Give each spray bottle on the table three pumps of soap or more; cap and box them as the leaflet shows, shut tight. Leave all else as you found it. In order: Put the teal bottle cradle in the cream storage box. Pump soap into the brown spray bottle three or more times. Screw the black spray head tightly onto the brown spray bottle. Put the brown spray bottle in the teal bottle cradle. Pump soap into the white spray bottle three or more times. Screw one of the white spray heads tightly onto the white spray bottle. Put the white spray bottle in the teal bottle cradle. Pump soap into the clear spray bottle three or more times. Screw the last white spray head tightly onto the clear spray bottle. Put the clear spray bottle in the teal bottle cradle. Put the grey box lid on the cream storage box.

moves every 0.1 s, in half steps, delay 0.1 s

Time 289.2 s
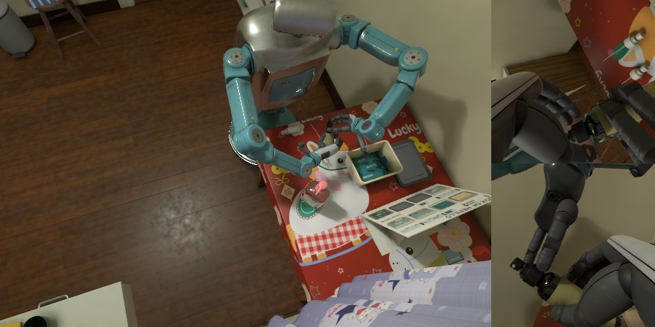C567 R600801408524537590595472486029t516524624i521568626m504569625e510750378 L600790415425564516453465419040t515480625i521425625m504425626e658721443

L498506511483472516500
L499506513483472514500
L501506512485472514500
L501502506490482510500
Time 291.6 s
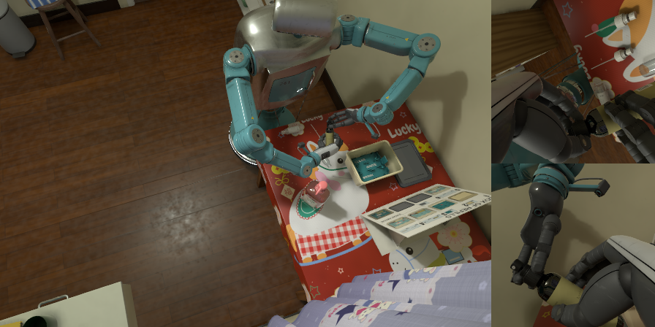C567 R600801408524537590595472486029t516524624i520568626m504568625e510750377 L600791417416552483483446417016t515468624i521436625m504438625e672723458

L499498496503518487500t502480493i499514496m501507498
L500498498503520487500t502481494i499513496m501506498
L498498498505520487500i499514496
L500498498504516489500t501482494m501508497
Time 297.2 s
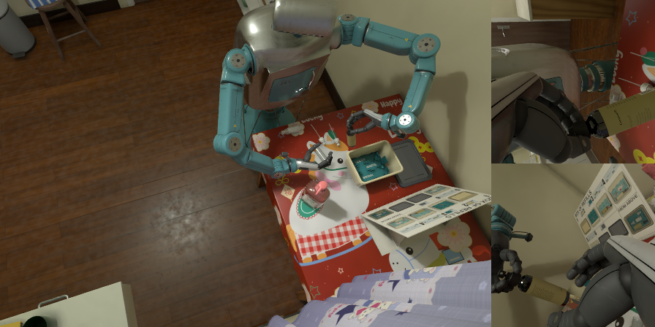C567 R593807394568483571573501431049t515515625i521579626m504578625e490772384 L620785409431569476525491404017t514469624i521436625m505438625e672723459

R484514501534520507500 L528490486511462504500e519512531
R484514503535518509500 L528490486511462504500e519516531
R485514505535516509500 L528492486511462504500
R485512507535516509500 L527492484509462504500
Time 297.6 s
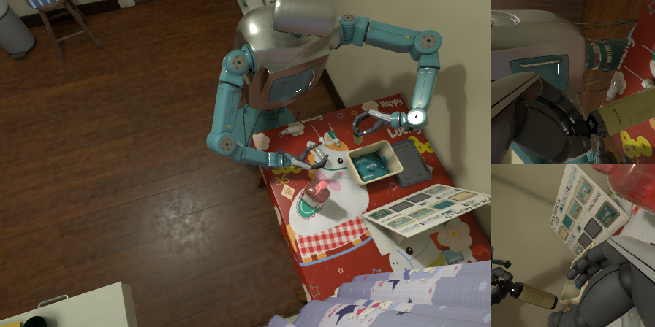C567 R590810393578471555562522425049t515515625i521579626m504578625e482777388 L627783406438570464551500414017t514469624i521436625m504438626e676725465

R483512508535516509500 L526492486507462505500
R481512508535516511500e468510515 L526492486507460505500
R482510510535514513500 L525492484508460507500
R482510512535514513500 L523494485508462507500
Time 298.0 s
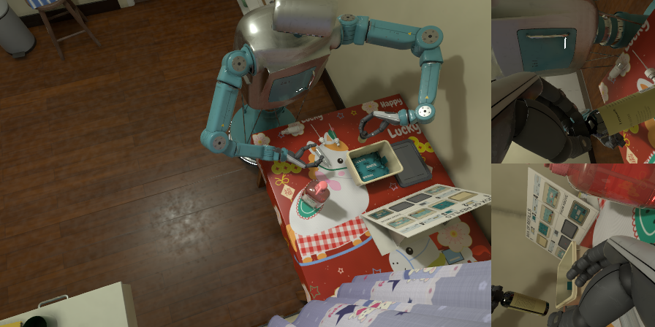C567 R587812394586465537551546427049t515515625i521579626m504578625e476780392 L632781402448571452573507432017t514469624i521436625m504438626e679726472

R482508512534512513500 L523494485506462509500
R483508514534512515500 L523494485506462509500
R483508514534512515500 L523496485506462509500
R481508514534512515500 L521496483504460509500
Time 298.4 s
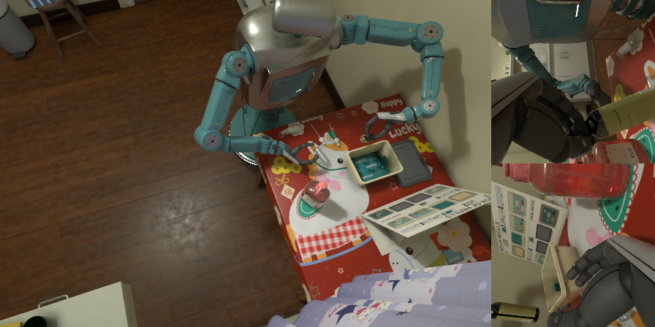C567 R584814396592467520538568437049t515515625i521579626m504578625e469781395 L638780398459571443588515455017t514469624i521436625m504438626e681727478

R481506516534510517500e489476488 L519498486504460509500
R481506516535510519500 L519498486504462511500
R483504516535510519500 L521500485504462511500
R481504516533508520500 L521502485503462512500
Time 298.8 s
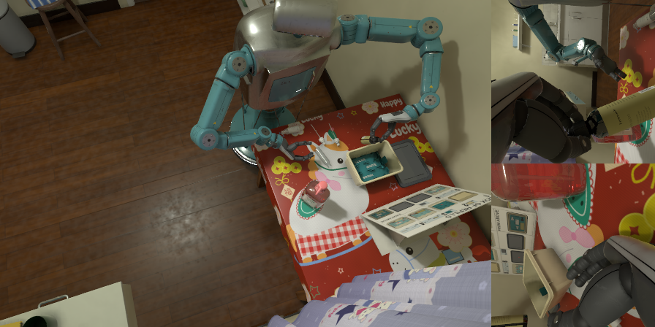C567 R580815399597475505524585454049t515515625i521579626m504578625e466777394 L643779395471571436596523482017t514469624i521436625m504438626e683729485

R481504518533508520500 L519502486503462514500
R481504518533508521500 L517502486503464514500
R484504520531508522500 L518504488505464513500
R484502520532508524500 L518506488503464516500t503482495m500505498
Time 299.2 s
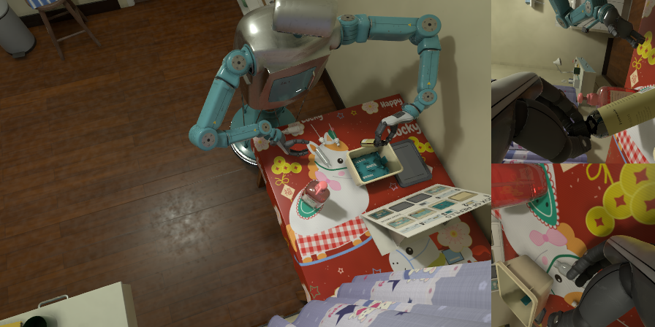C567 R576817402599490494509597475049t515515625i521579626m504578625e466771390 L647780391483570431594532510017t514469624i521436625m504438626e684731491

R484502520532508524500 L518508488503462516500
R484502520530508524500 L518510488504464518500
R486502521530508526500 L518510488504464518500
R486502521530508526500 L518512488504464518500
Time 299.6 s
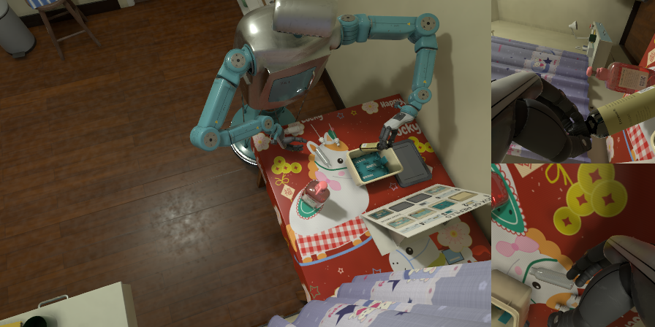C567 R572818406599508488491600498049t515515625i521579626m504578625e469764386 L652782389493571430584542535017t515469625i521436625m504438625e684734495

R489502523528508527500 L518512490504464520500
R489502523526508527500 L516514490506466519500
R491500522527508529500 L516516490506466519500
R490502521527510529500 L517516492505466522500
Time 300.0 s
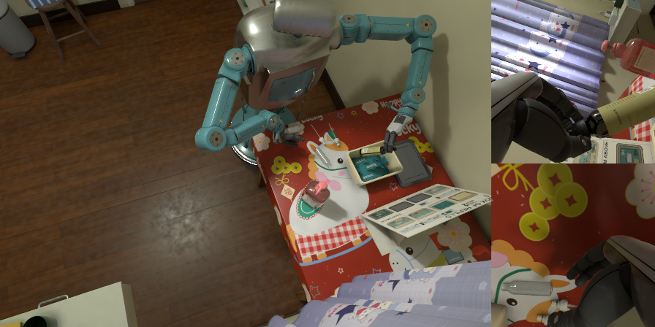C567 R569819411594530486473594519049t515515625i521579626m504578625e475757381 L656785386501574433565551556017t515469625i521436625m504438625e684738497

R492502520527510529500 L517518494505468522500
R494502522525510529500 L519520494507468523500
R494502522523510532500 L519522492507468523500
R495504524523510532500 L517524494507468523500
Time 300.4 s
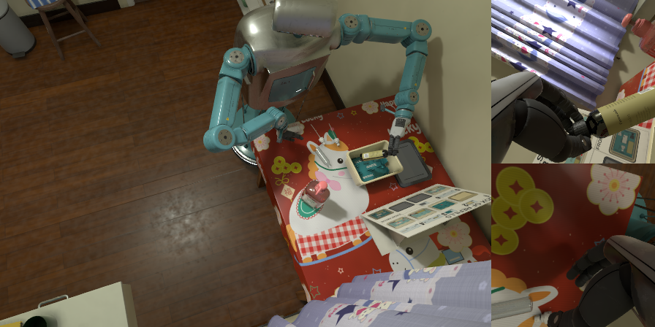C567 R567820416585552487456581539049t515515625i521579626m504578625e484750377 L660789385505578437541556572017t515469625i521436625m504438625e684746499

R497504523521512532500 L518524496507470525500
R499504523521512532500e556480496 L518526496507470525500
R500504520519512533500 L520530498509470525500
R503504522519514533500 L518532498510472527500
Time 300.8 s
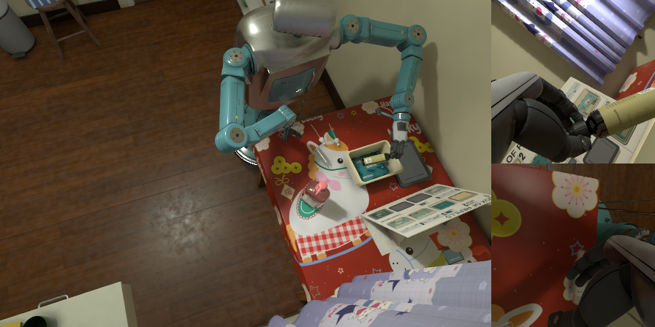C567 R566822421569571491444562554049t515515625i521579626m504578625e495745376 L664794384504582443513556582017t515469625i521436625m504438625e683753499

R503506522517516533500 L518532500510472527500
R505506522515516534500 L518534500512474528500
R507508521515516534500 L519536502512474528500
R509508521513516532500 L521536502512474528500
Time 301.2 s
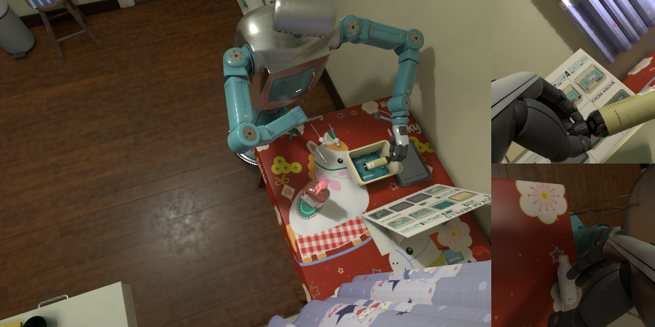C567 R565824425549587494438540568049t515515625i521579626m504578625e506745376 L667802384498587450486549586017t515469625i521436625m504438625e682756498

R509508521511518532500 L517530502509480523500
R510510518511518532500 L506514501504490511500
R512510518511520532500
R514510517509520533500
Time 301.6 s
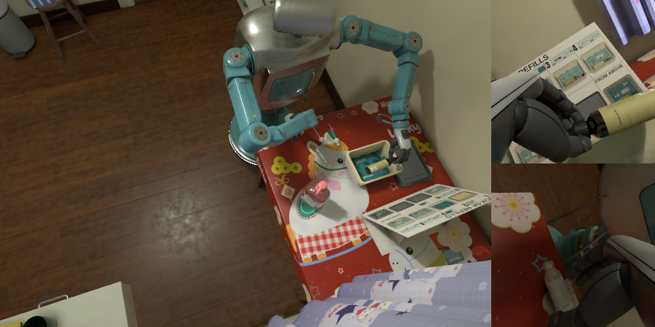C567 R567826430526596498440518578049t515515625i521579626m504578625e516749379 L670808385491589455467540585017t515469625i521436625m504438625e682758496

R516512517505522534500
R516514517505522532500
R518514517503522532500e544518523
R519514514502524530500e544516523
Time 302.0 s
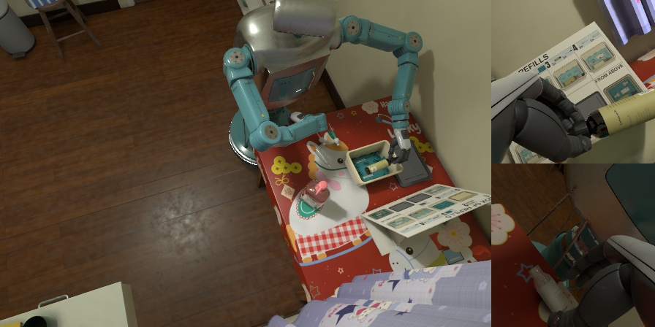C567 R569828433502600501451500587049t515515625i521579626m504578625e525754383 L670807385492589455467540585017t515469625i521436625m504438625e682758496

R515512513501520524500
R508506507
hold
hold
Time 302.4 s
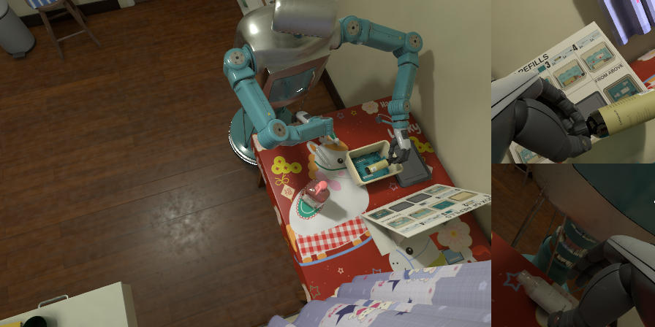C567 R571831436486599503464492593049t515515625i521579626m504578625e532757386 L670808385492589455467540585017t515469625i521436625m504438625e682758496

hold
hold
hold
hold
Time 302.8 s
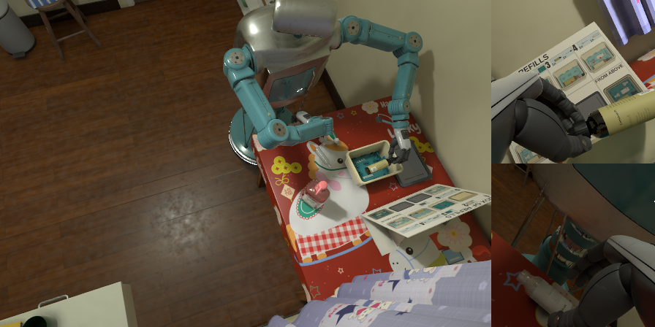C567 R571831436486599503464492593049t515515625i521579626m504578625e532757386 L670807385492589455467540585017t515469625i521436625m504438625e682758496

R510506506501510512500e507526513
R515512511501518524500e514548526
R512510510500514520500e510538520
hold
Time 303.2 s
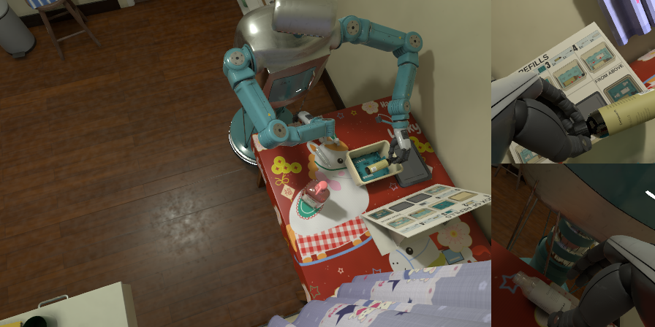C567 R572832437478597505470489595049t515515625i521579626m504578625e533762389 L670807385492589455467540585017t515469625i521436625m504438625e682758496

hold
hold
hold
hold
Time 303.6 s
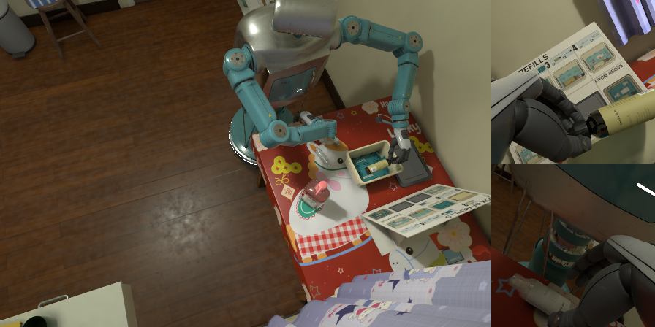C567 R573832437475597505473488596049t515515625i521579626m504578625e534763390 L670807385492589455467540585017t515469625i521436625m504438625e682758496

hold
hold
hold
hold
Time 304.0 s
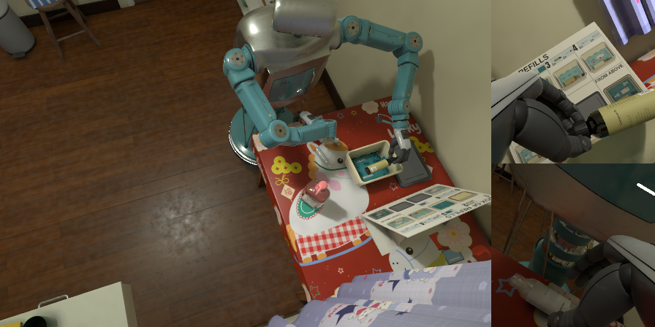C567 R573832437475597505473488596049t515515625i521579626m504578625e534763390 L670807385492589455467540585017t515469625i521436625m504438625e682758496

hold
hold
R493524506e489528506 L506534499490504502500
R486546509e481554514 L510568500482510504500
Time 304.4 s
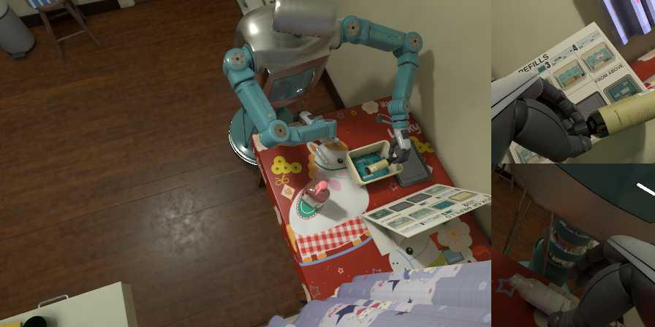C567 R573832437475597505473488596049t515515625i521579626m504578625e534763390 L670807385492589455467540585017t515469625i521436625m504438625e682758496

R485550507e479558517 L507586503486510503500
R489540504 L503580503
R494522501 L498574502
R498508500 L498566500
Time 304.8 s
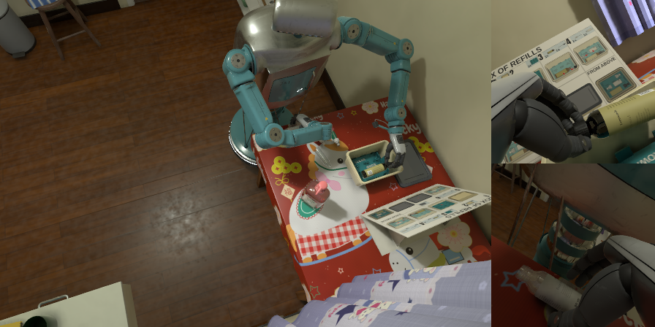C567 R570841439475597505473488596049t515515625i521579626m504578625e531773393 L671822385488585448471547583017t515469625i521436625m504438625e677770497

L496552499
L496538499
L496520499
Lt501482494
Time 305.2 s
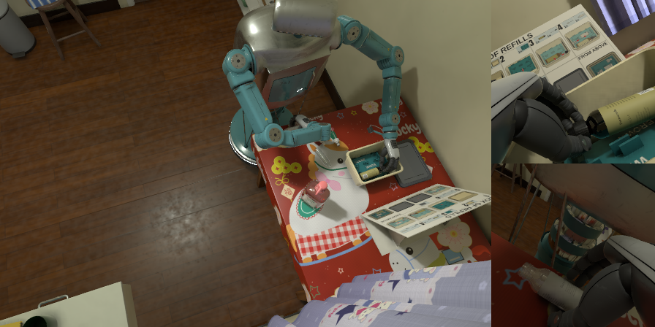C567 R570842439475597505473488596049t515515625i521579626m504578625e531774393 L671834385488585448471547583017t515469625i521436625m504438625e672779497

L500500500
hold
hold
hold
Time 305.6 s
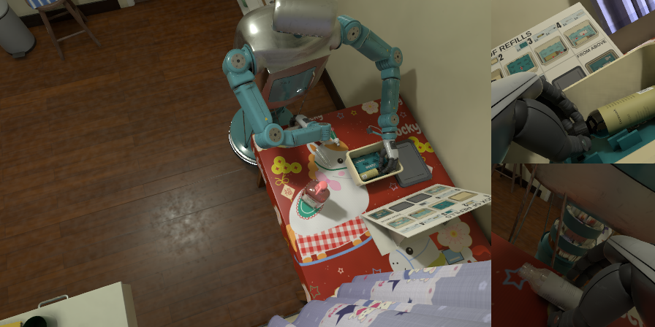C567 R570842439475597505473488596049t515515625i521579626m504578625e531774393 L671835384488584448471547583017t515469625i521436625m504438625e672780497

hold
hold
hold
Rt500504500i500497500m501498501 Lt501485495i500510497m501503499
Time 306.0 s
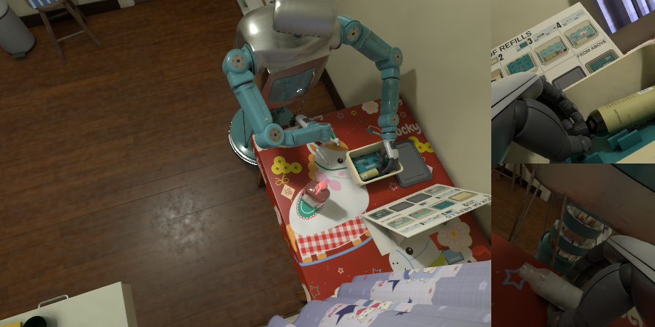C567 R570842439475597505473488596049t515515625i521579626m504578625e531774393 L671835384488585448471547583017t514469625i521436625m504438625e672780497

Rt500507500i500494500m501496501 Lt500494499i500504499m500501500
Rm500495501 Lt500501500i500499500m500499500
Rt500505500i501494500m500495500 Lt500501500
Rt500505500i501493500m500494500 Lt500502500i500498500m500498500
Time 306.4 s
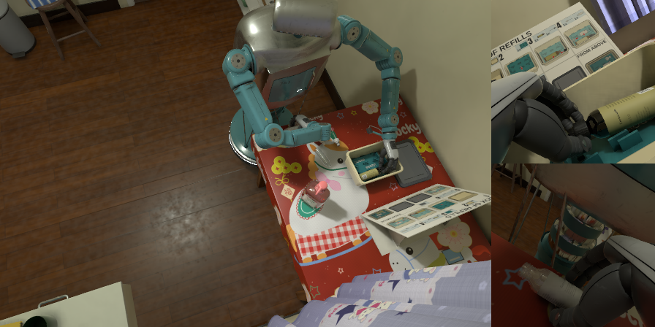C567 R570842439475597505473488596039t515520625i521574626m504575626e531774393 L671835384488584448471547583019t514470625i521435625m504438625e672780497

Ri500493500m500494500 Lt500502500i500498500m500497500
Rt500505500i500493500m500494500 Lt500506500i500495500m500493500
Rt500502500m500494500 Li500494500m500493500
Rt500500499i500498499m500494499 Li500497500m500496500
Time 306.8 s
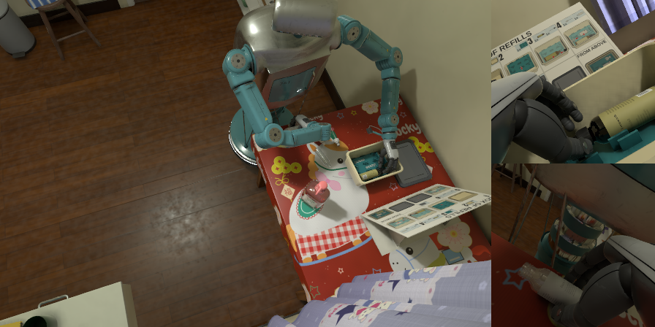C567 R570842439475597505473488596029t515524625i521567626m504568626e531774393 L671835384488584448471547583025t514473625i521432625m504434625e672780497

Rt500505499i500495499m500498499 Lt501501499i500501500
Rt501513497i499491497m500498498 Li500502500
Rt501520495i499488497m500497498
Rt502522494i499487496m500495498
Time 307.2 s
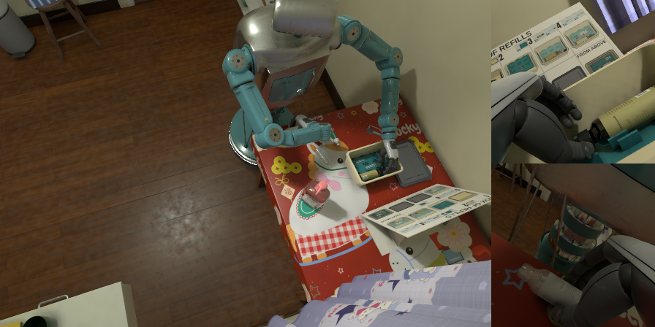C567 R570842439475597505473488596027t515524625i521565626m504566625e531774393 L671835384488584448471547583031t515476624i521430625m504430625e672780497

hold
Ri500486496m500494498
hold
L500498500
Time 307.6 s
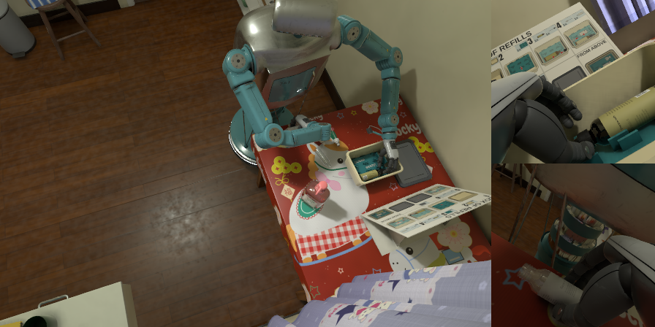C567 R570842439475597505473488596025t515525624i521565626m504566625e531774393 L671835384488584448471547583031t515476624i521430625m504430625e672780497

L500484500
L500468500
L500446500
R500496500 L500428498
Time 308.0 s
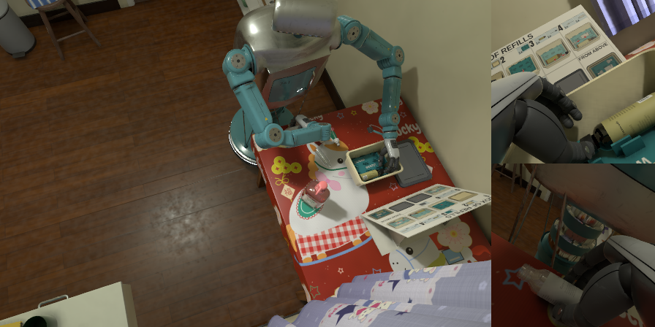C567 R570842439475597505473488596025t515525624i522565626m504566625e531774393 L671831384488585448471547583031t515476624i521430625m504430625e673778497

R500474498 L496414499
R497448495500498498500 L487408497498500500500e528434504
R486438472498492492500 L459420490497502497500
R474444446499486484500 L427438483494504491500
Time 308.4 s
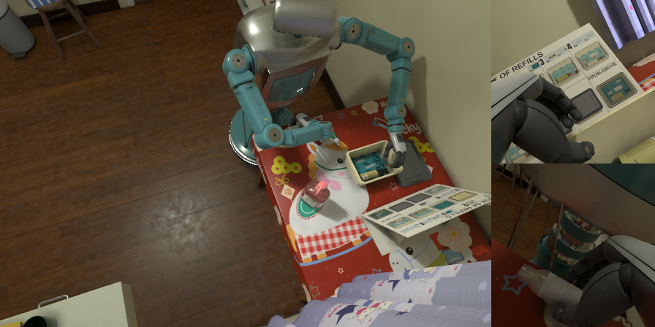C567 R570837438475597505472488595025t515525624i522565626m504566625e530771391 L669815384488584447470547583031t515476624i521430625m504430625e679765498

R463458424497480478500 L405454477494504489500
R454468412495476475500 L400460474496504489500
R454474410490474472500e422454462 L400462470497506488500
R454476410488476472500e420452468 L399462469497508488500
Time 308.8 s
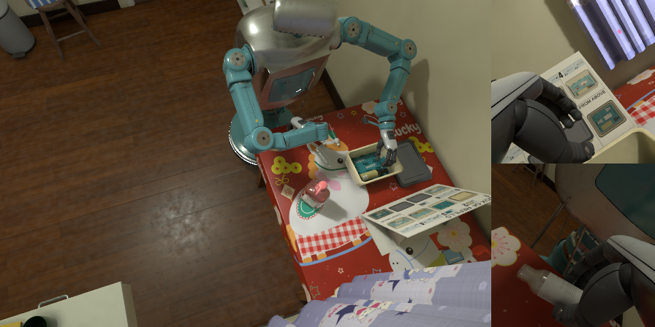C567 R563827424490599499459496591025t515525624i522565626m504566625e517763382 L652803380492583445476552582031t515476624i521430625m504430625e679766493

R455476414486478472500 L400460464499510488500
R458476417482478473500 L402460464501510487500e476508417
R459476423480478476500 L402460462504510489500e472500410
R460476427478480476500 L403460459506512490500e468492407
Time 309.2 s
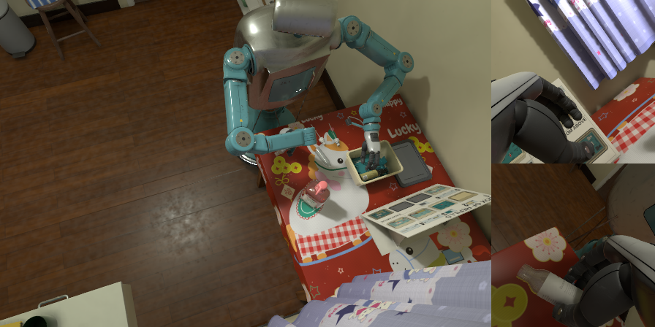C567 R554822405512599489445516582025t515525624i522565626m504566625e499754377 L631795373496583445486554583031t515476624i521430625m504430625e674770477

R463478430477482476500 L403464457510514492500
R465478432475482477500 L403464457512516491500
R468480437473484479500 L401470460516518490500
R471480441471486480500 L401472460517520492500e444462410
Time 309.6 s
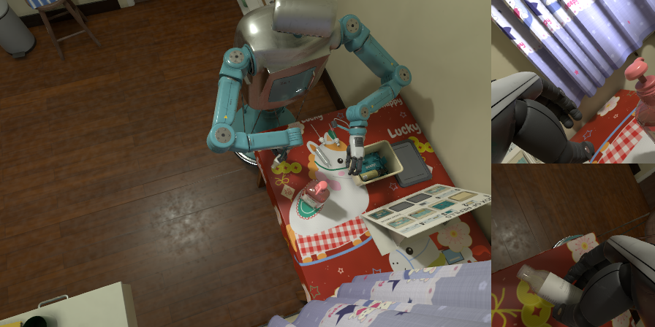C567 R547817389532592476439539569025t515525624i522565626m504566625e482747378 L611788364497587451498549587031t515476624i521430625m504430625e666768458

R472482445469486480500 L398478463520520496500e439458417
R475482448468486482500t504520495 L403482466520520498500
R478484454468486484500 L434490477514514497500
R482484455466488485500 L474496491
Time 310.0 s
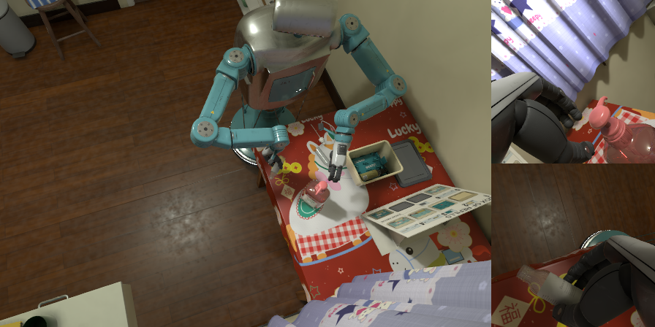C567 R542813377547579461440561551025t515525624i522565626m504566625e468744382 L589783357495593464513536592031t515476624i521430625m504430625e653760440

R485484458465488487500
R488486462465488489500
R490490463465488489500
R493492467463488490500
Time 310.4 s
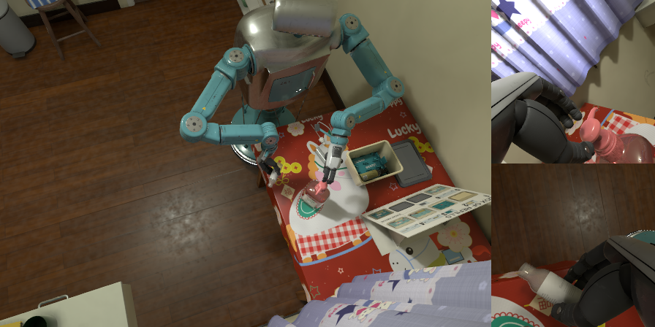C567 R539809367559563448443577528025t516525625i522565626m504565625e459744386 L586783356495594466515534593031t515476624i521430625m504430625e650759437

R495492468463490492500
R498492470462490494500
R500494471462488496500
R502496473462488496500t501520494i498486495
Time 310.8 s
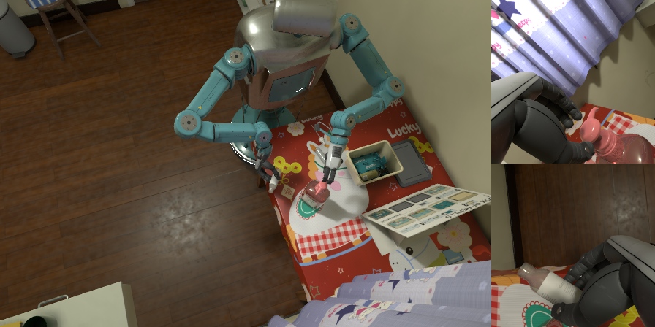C567 R538806360566544439446584502025t516525625i522565626m504565625e454746389 L586783356495594466515534593031t515476624i521430625m504430625e651759438

R505498474463488498500
R507498474463488500500
R509498476463488500500e506514499
R511500477463488500500
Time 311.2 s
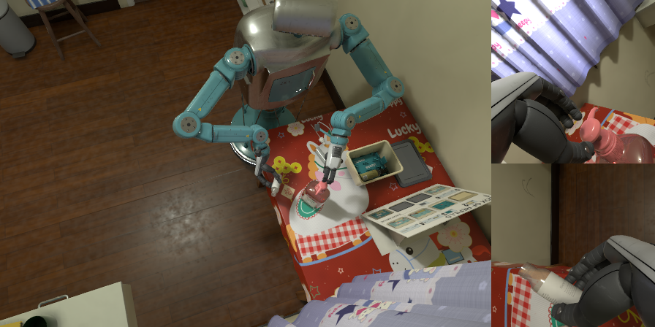C567 R539805354573526436448582474025t516525624i520565626m504565625e453750391 L586783356495594466515534593031t515476624i521430625m504430625e651759438

R514500479464486502500
R514502479464486502500
R516502478464486502500i500486496m501496499
R516504478464486504500
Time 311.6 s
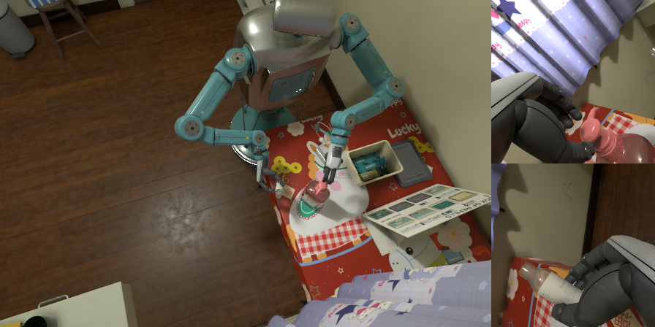C567 R542804350579510439452571449025t516525624i520565626m504565625e455754390 L586783356495594466515534593031t515476624i521430625m504430625e651759438

R518504480464486506500
R520506479465484508500
R522506479465484508500
R522506479465484508500
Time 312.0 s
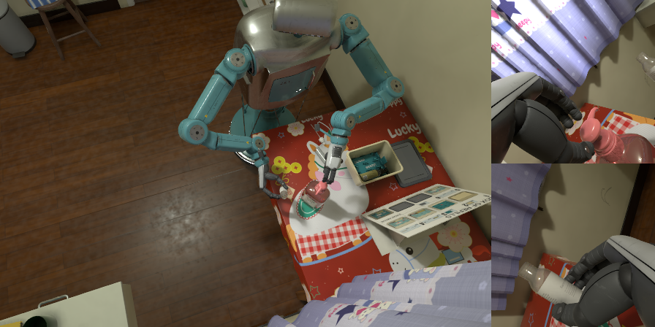C567 R546805345585498447456553427025t516526624i521565626m505566625e458758389 L586783356495594466515534593031t515476624i521430625m504430625e651759438

R524506480465482508500
R524508480467482509500
R526508480467482509500
R528508480468482511500e534510487
